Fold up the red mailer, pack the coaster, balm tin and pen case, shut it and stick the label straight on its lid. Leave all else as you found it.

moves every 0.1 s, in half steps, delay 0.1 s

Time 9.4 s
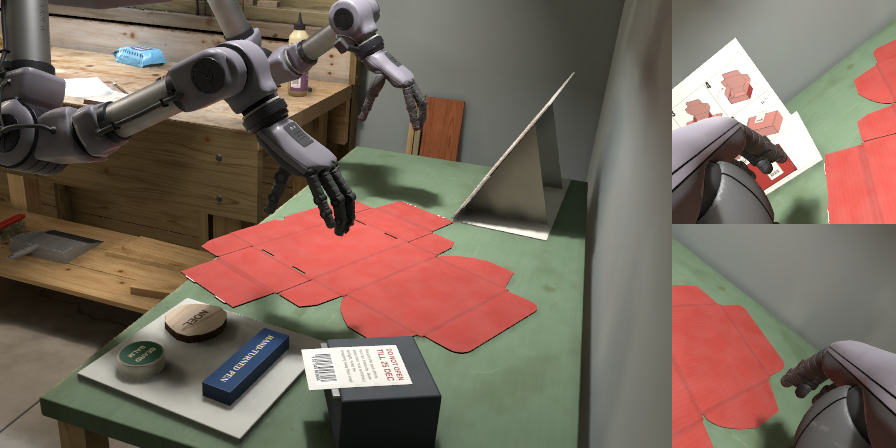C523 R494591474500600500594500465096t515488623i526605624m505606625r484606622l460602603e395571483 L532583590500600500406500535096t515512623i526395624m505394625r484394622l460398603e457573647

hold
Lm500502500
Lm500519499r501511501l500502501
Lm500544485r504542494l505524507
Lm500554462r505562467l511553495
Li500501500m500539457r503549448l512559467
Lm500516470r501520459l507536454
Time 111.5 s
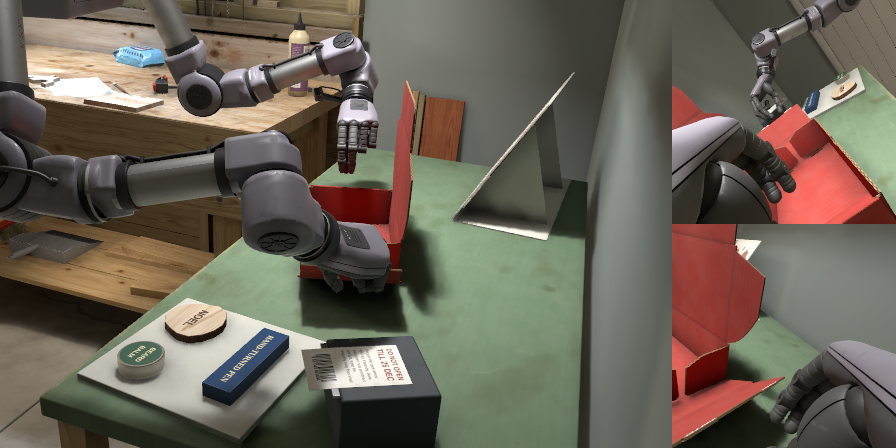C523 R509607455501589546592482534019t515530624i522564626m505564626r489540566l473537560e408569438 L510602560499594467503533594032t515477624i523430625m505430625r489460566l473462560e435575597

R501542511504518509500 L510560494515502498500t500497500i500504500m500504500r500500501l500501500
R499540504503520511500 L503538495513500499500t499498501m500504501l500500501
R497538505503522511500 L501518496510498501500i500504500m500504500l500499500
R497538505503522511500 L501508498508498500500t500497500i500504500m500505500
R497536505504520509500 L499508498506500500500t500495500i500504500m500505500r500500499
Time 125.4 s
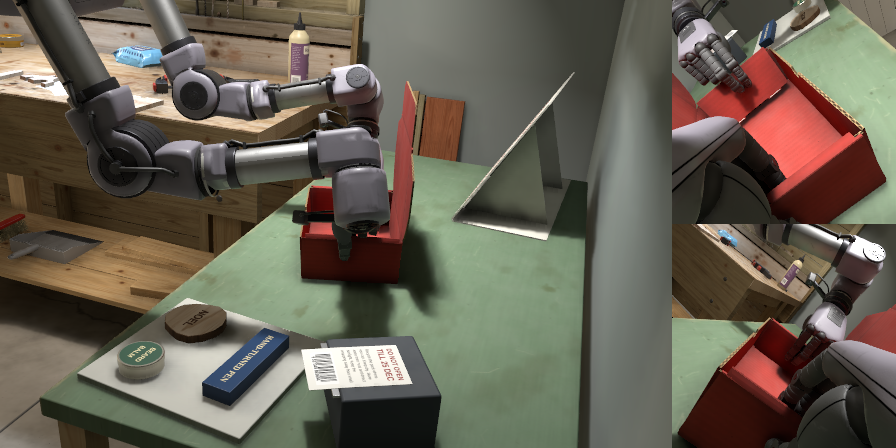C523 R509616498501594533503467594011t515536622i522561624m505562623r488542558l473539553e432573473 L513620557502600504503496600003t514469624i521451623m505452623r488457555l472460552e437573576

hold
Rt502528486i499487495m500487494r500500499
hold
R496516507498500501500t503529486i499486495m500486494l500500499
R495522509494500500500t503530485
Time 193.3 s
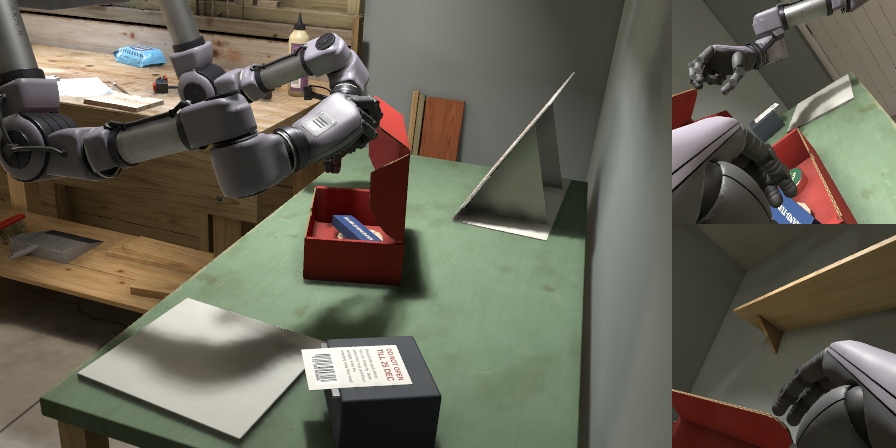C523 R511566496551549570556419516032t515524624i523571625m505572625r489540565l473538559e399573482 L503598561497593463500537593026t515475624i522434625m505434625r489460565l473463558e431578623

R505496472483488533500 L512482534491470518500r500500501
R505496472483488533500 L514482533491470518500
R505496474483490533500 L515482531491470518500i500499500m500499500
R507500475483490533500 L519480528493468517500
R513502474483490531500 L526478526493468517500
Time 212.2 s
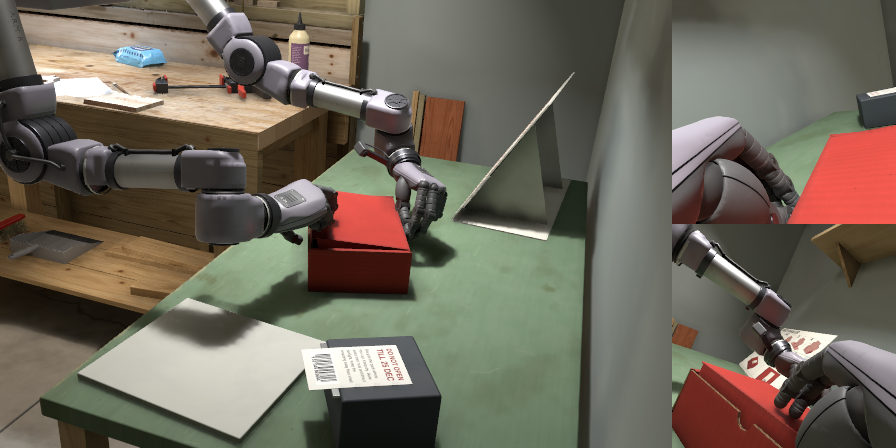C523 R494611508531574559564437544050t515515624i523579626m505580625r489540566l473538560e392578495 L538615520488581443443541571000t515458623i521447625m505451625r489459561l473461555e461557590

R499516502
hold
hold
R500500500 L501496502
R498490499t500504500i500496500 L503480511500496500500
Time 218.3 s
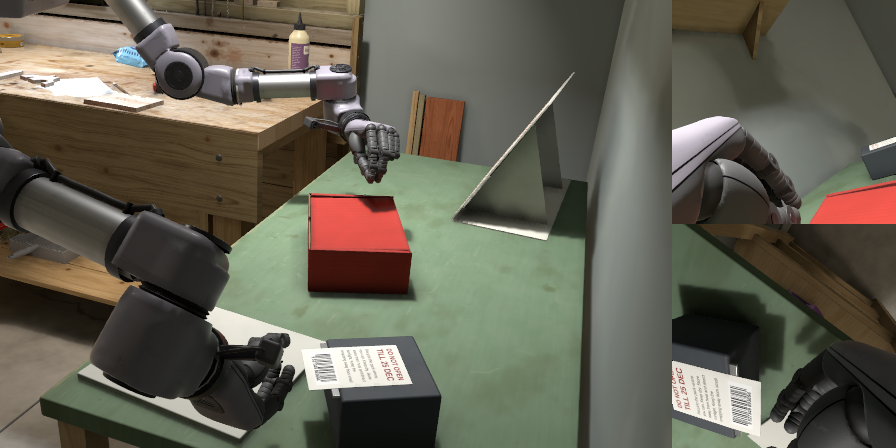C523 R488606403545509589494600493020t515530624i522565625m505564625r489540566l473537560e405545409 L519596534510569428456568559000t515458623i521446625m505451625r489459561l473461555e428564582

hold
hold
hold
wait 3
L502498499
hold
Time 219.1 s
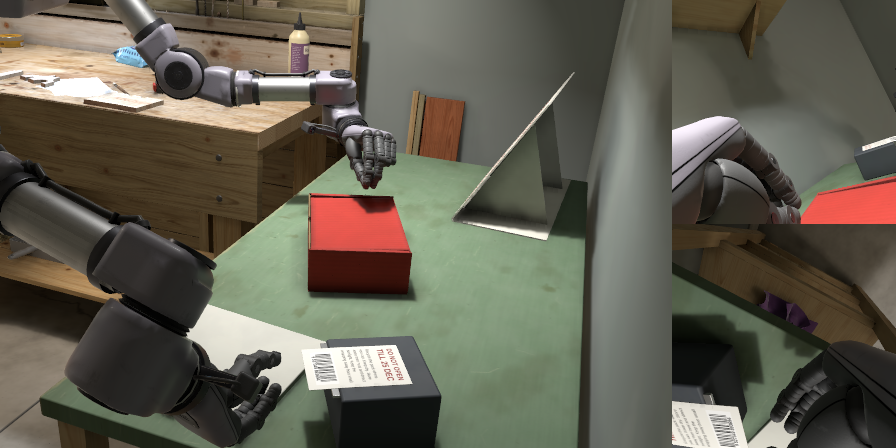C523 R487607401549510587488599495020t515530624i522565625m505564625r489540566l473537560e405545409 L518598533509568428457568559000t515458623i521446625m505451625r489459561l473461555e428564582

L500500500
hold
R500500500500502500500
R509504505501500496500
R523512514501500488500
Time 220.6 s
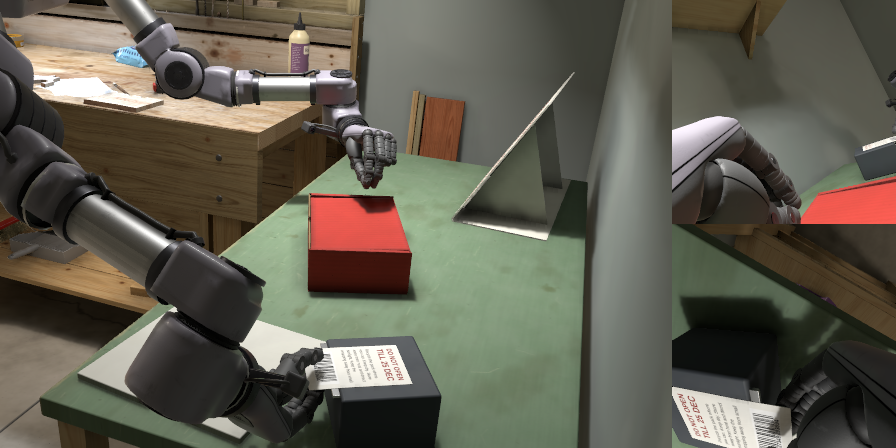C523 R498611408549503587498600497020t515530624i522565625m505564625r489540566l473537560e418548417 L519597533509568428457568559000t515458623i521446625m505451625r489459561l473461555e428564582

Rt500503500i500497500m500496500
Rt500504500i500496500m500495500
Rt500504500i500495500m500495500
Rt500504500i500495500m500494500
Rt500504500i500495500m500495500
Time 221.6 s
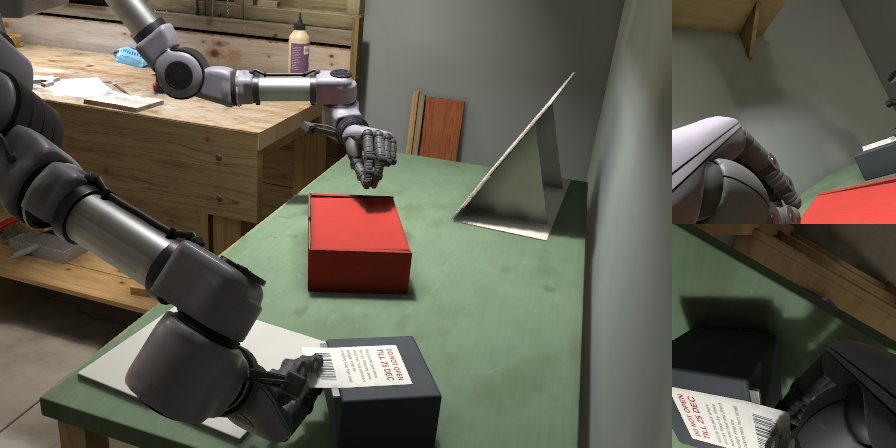C523 R498611408549504587498600497000t515538625i521552626m505552626r489540566l473537560e417548417 L519597533509568428457568559000t515458623i521446625m505451625r489459561l473461555e428564582

Rt501506497i500498498m500496497r500500498l500500498
Rt501510496i500496498m500494497r500500497
Rt501510496r500500497l500500497
Rt501510497r500500497
Rr500500497l500500498
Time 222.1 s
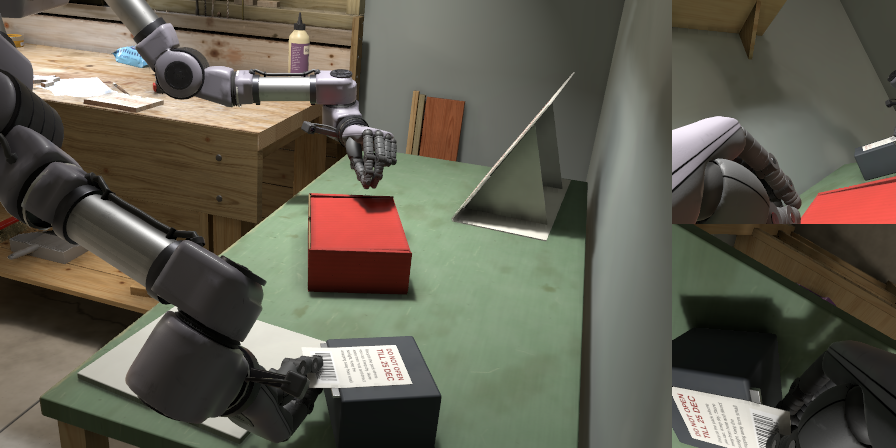C523 R498611408549504587498600497000t515539624i521552625m505550625r489540563l473538557e417548417 L519597533509568428457568559000t515458623i521446625m505451625r489459561l473461555e428564582

R499500498r500500497l500500498
Rr500500497l500500498
Rr500501497l500500498
hold
Rr500501498l500501498
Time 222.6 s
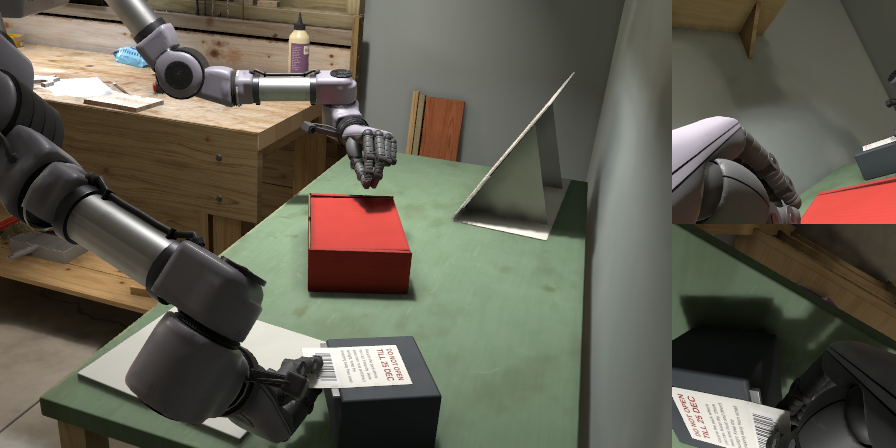C523 R498611408549503587498600497000t515540624i521552625m505551626r488541558l473538554e418548417 L519597533509568428457568559000t515458623i521446625m505451625r489459561l473461555e428564582

R497498497
R493482496
R487466494499500502500t501510497i500495498m500494497r500501499l500501499
R478450496498500506500t501508497i499490496
R478442504499500510500r500502499l500501499
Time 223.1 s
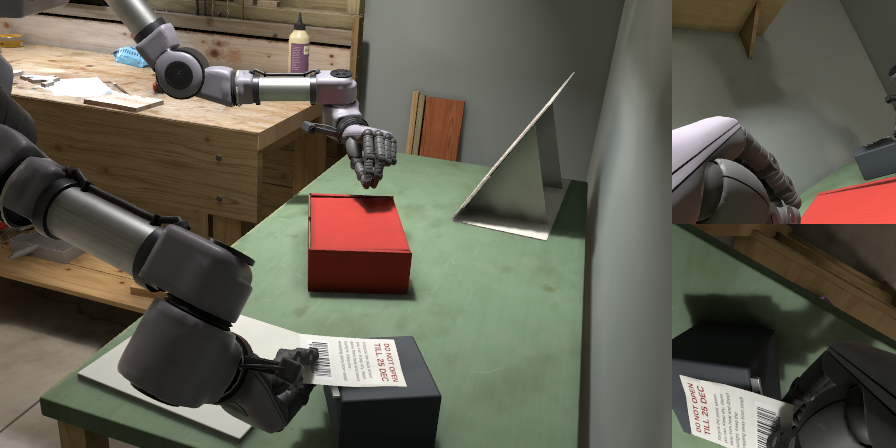C523 R496604407550506587496600496000t515541624i521553625m505550625r488542556l472539552e408547411 L519597533509568428457568559000t515458623i521446625m505451625r489459561l473461555e428564582

R482452530499500510500i499492497l500501499
R488466559500502508500t501509497i499493498
R493484587500502506500
R497492603501502504500
R499494612501502502500
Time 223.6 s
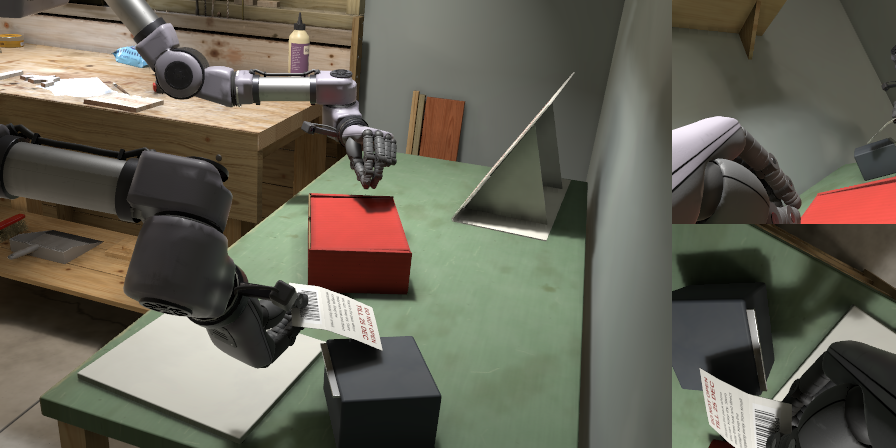C523 R493597425550510586488599495000t515540624i521552625m505550625r488543556l472540551e393543405 L519597533509568428457568559000t515458623i521446625m505451625r489459561l473461555e428564582

R499496612501504502500
R502496610501504504500
R501496612499504504500
R504496611499504504500
R505496605501502504500
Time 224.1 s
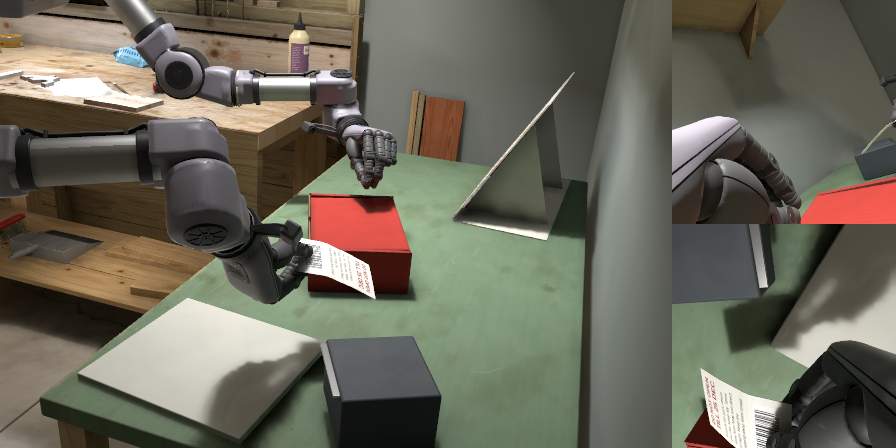C523 R494596455553512584485599495000t515540624i521552625m505550625r488543556l472540551e388556415 L519597533509568428457568559000t515458623i521446625m505451625r489459561l473461555e428564582

R507494597501502504500
R510494594499504504500
R510496594499504504500
R511496592501502504500
R511494592501502504500
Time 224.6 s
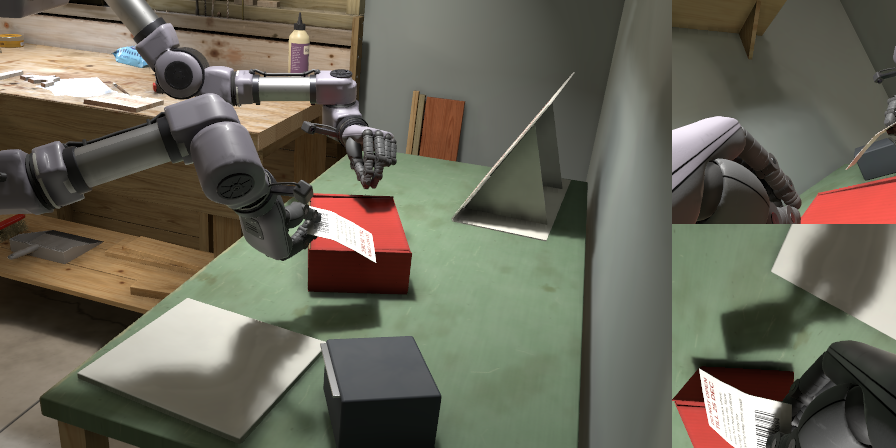C523 R496594478555514582481598496000t515540624i521552625m505550625r488543556l472540551e391571435 L519597533509568428457568559000t515458623i521446625m505451625r489459561l473461555e428564582

R511494592499502504500
R512494596499504504500
R512494596501504504500
R511494592500502506500
R508494585498502506500
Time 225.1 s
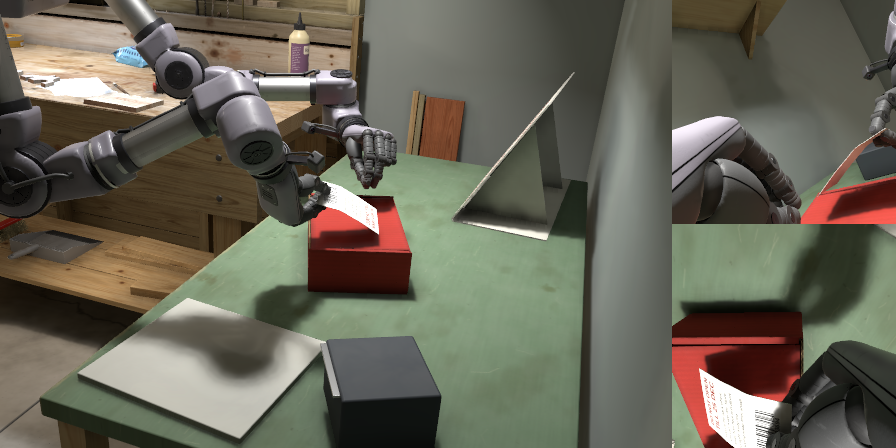C523 R499593505556516581477597497000t515540624i521552625m505550625r488543556l472540551e398581476 L519597533509568428457568559000t515458623i521446625m505451625r489459561l473461555e428564582

R506496553
hold
R500500500
hold
R500500500498500499500 L500500500
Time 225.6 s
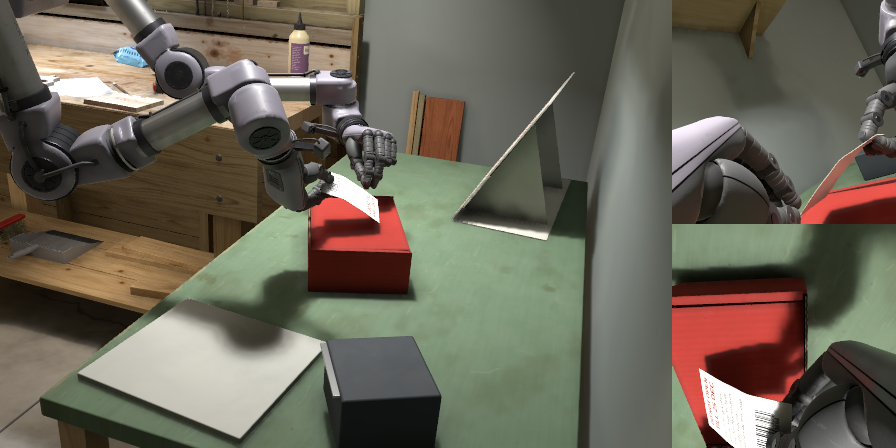C523 R500592512557518580475597496000t515540624i521552625m505550625r488543556l472540551e400580486 L519597533509568428457568559000t515458623i521446625m505451625r489459561l473461555e428564582

R501506498487496503500 L501500496
R501510496476494506500t500509497i499493497m500496498 L503502490
R502516499477494508500 L504502486
R502520499484496512500 L501502482
R502524499491498516500 L498504477
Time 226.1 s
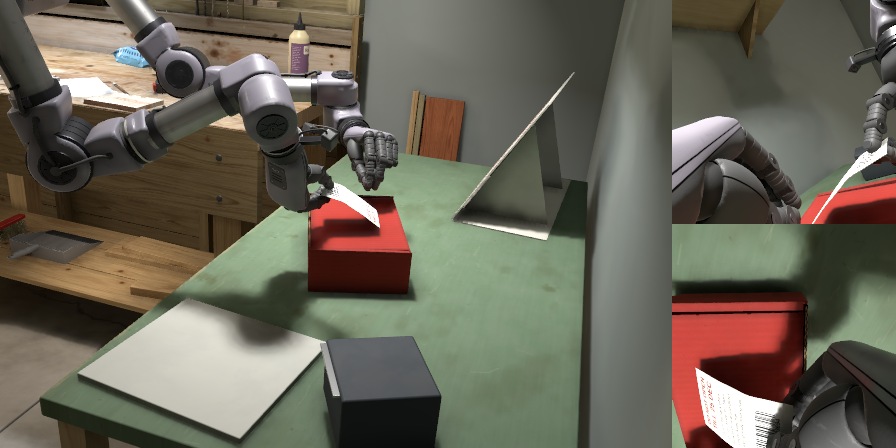C523 R500596511552533579470593480000t515540624i521552625m505550625r488543556l472540551e404578491 L519598531509568428457568559000t515458623i521446625m505451625r489459561l473461555e429563580

R504522499497500520500 L501506473
R506520500498500522500 L501508473
R506514500500500525500 L501508471
R506512502500500525500 L501508471
R506512500498500524500 L501510473
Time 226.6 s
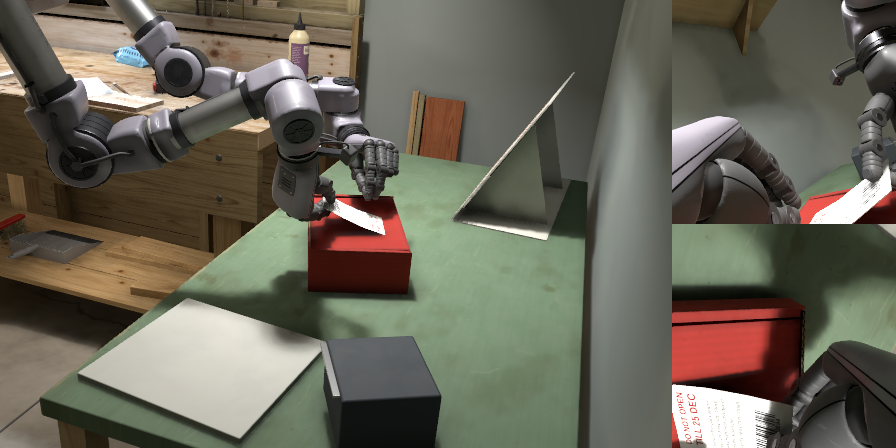C523 R501601511545543578453586479000t515540624i521552625m505550625r488543556l472540551e411576490 L519600524509568428457568559000t515458623i521446625m505451625r489459561l473461555e429562577

R506510500498500522500 L501514480
R506508502501500521500 L500516484
R504508501499500520500 L500516485
R504508499499500518500 L499516487
R504504499499500512500 L502516494
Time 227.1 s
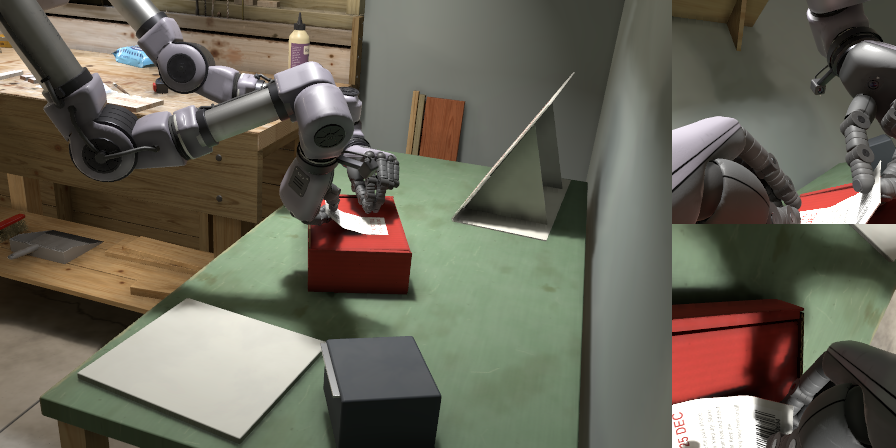C523 R502604511534552578436574479000t515540624i521552625m505550625r488543556l472540551e421572488 L519604518509568428457568559000t515458623i521446625m505451625r489459561l473461555e432559574

L501516498
L499516502
L500516500
L500516500
L500516500
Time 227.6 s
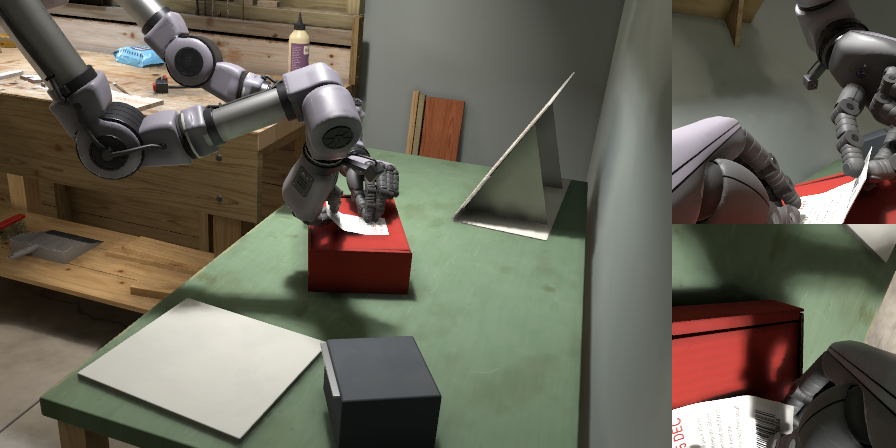C523 R502604511533553578435572478000t515540624i521552625m505550625r488543556l472540551e422571488 L519608518509568427457569559000t515456623i521446625m505450625r489459561l473461555e436556576

Lt500497499i500504499m500505499
Lr500500501l500501501
L496514501m500506498
Lm500505498
L496516501501500502500r500500501l500500501
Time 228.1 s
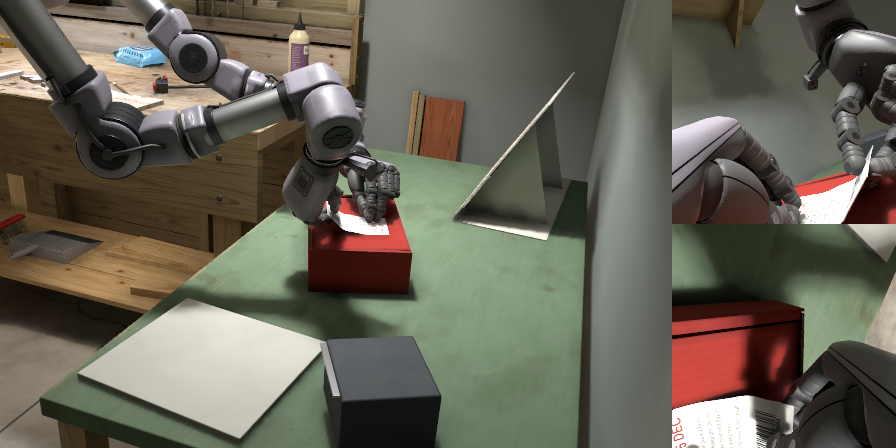C523 R502605511533553578435572478000t515540624i521552625m505550626r488543556l472540551e422571488 L520608518510568427457569558000t515456623i521446626m505450625r489459562l473462556e437555576

hold
hold
R499500502
hold
hold
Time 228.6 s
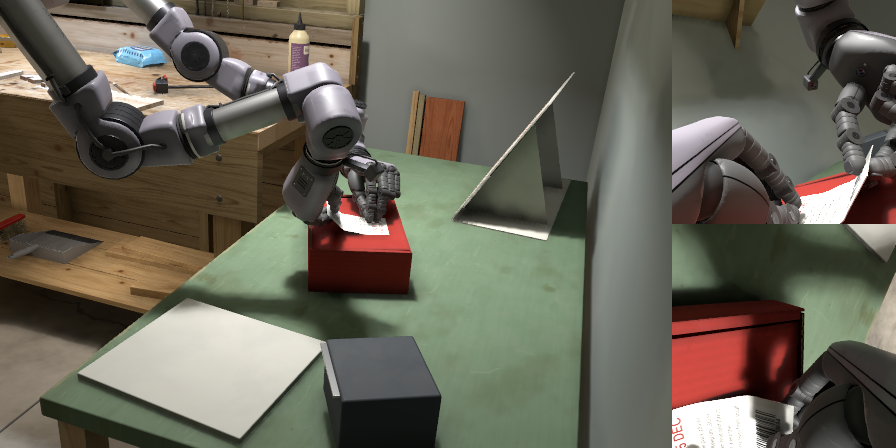C523 R502605511533553578435572478000t515540624i521552625m505550626r488543556l472540551e422571488 L520608518509567427458569558000t515456623i521446626m505450625r489459562l473462557e438554576

R501498502t501504499i500497499m500498499
Rt500499500i500499500m500499500
R503496503i500501500m500501500
R503496503
R503496503t500499500i500501500m500502500
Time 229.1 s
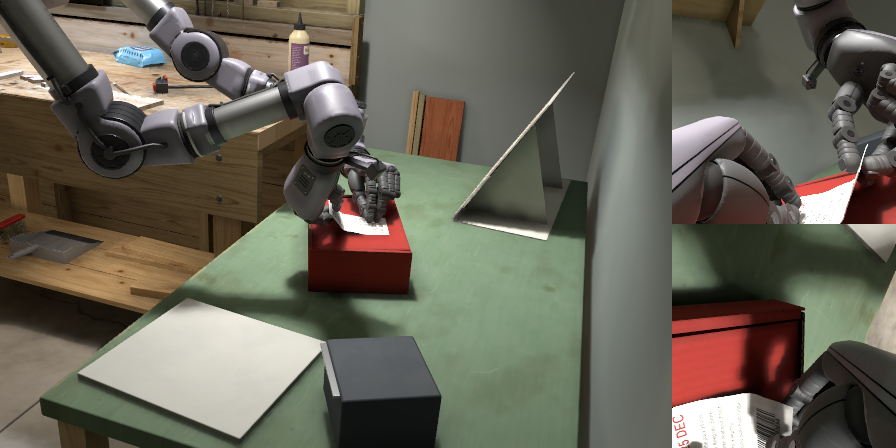C523 R503604511533553578435572478000t515538624i521553625m505551626r488543556l472540551e423571488 L520608518509567427458569558000t515456623i521446626m505450625r489459562l473462557e438554576

R501498502i500501500m500502500
R492498498501500498500t500495500i501505500m500505500
R481498495501500496500t500493500i501510500m500509500r500498504l500499504
R473500491500500494500i501510499m500508500r500497506 Lt500497499
R472498488500500492500t500498501i501506500r500497507l500499504
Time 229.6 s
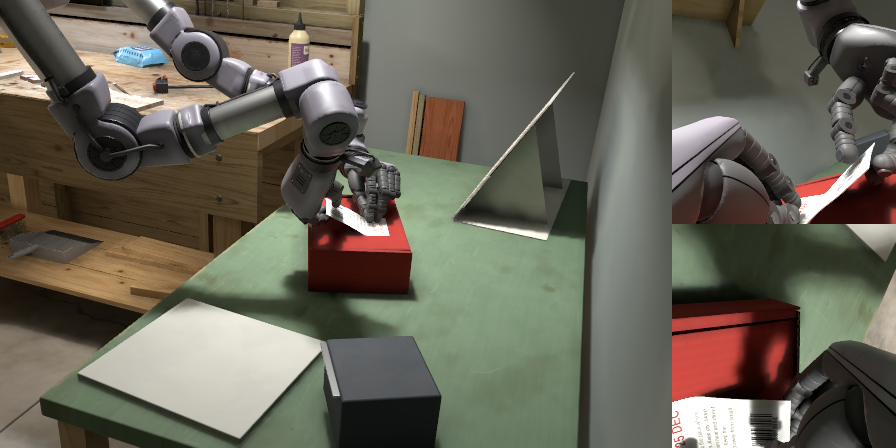C523 R501603511534552578436574479012t515533624i522560625m505559626r488542558l472539553e421572488 L520608518509567427458569558000t515456623i521446626m505450625r489459562l473462557e438554576

R470498488501500488500t500501500i500500501r500499506l500499504
R468498487501500488500t500501500i500498501r500500504l500499504
R477500492i500498500l500499503
R492500498501500498500r500500501
hold
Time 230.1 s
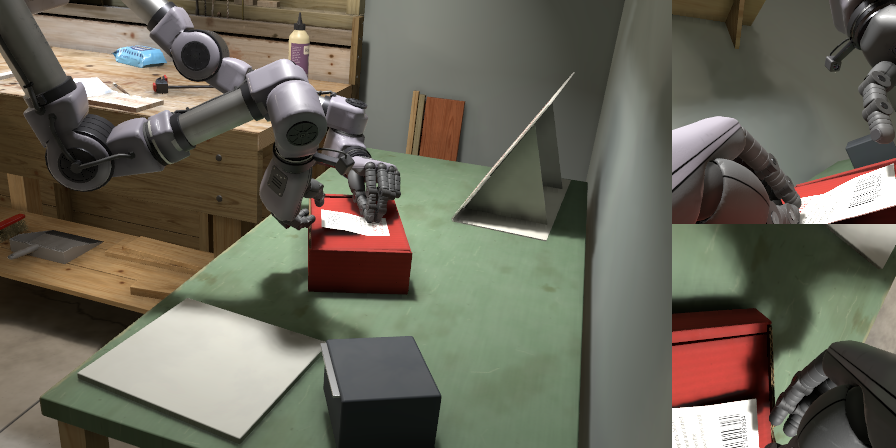C523 R495602508539549578442579479014t515532624i522562625m505561626r489540565l473538559e412576487 L520608518510567427458569558000t515456623i521446626m505450625r489459562l473462557e438554576

hold
R510498509503502497500 L493498517
R522496518507504496500 L490484537
R526496526510506494500 L484480560
R529494524510506494500 L482484574t500495498i500504498m500502498
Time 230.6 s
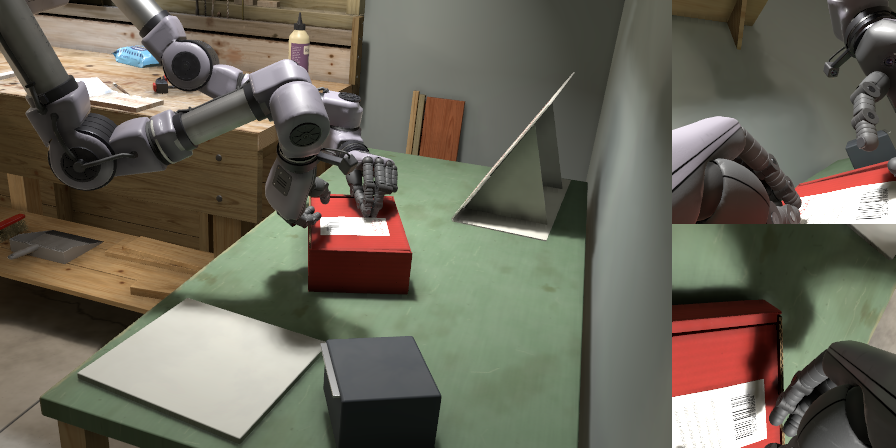C523 R499602512542544579444581484014t515532624i522562625m505561626r489540566l473538559e413576488 L518605525509568428457568559000t515457623i521446626m505452625r489459562l473462557e431561578

R527496524510506494500 L478492581t501494498i500505498m500503498
R525498523510506494500 L479496579t501493498l500500499
R525496521510506494500 L485504564t501492497i500505498m500504498r500500499
R526500519507506496500 L491514543t501491497i500506498
R524508513505506497500 L495522519t501494498i500505498m500503498r500500497l500499498
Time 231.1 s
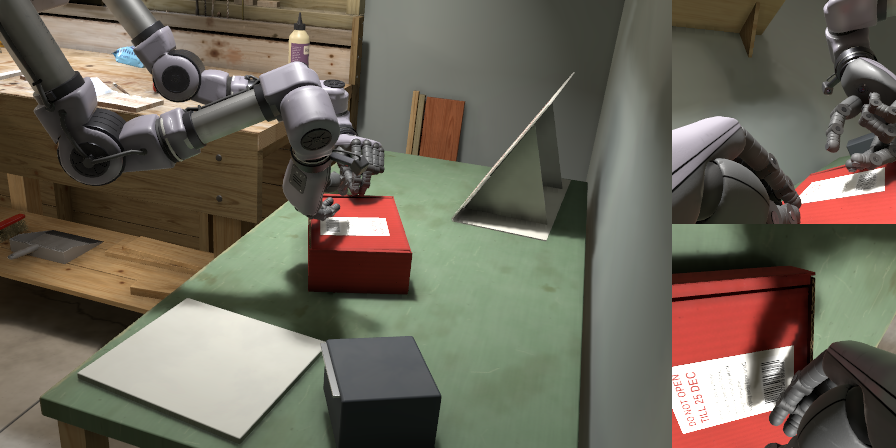C523 R506600518548536580447585494014t515532624i522562625m505561626r489540566l473538559e416574490 L514605543509568428457568559000t516456623i521447625m505451625r489459562l473462556e425566589

R521518508 L498526506t499500500i500502499m500500499
R520522503501504498500 L500520500t499500500r500499498
R521522499498504499500 Lm500503500
R521516499496506499500 Lt500497499i500504499m500505499r500500501l500500501
R525510498494508498500 Lr500501503l500501502
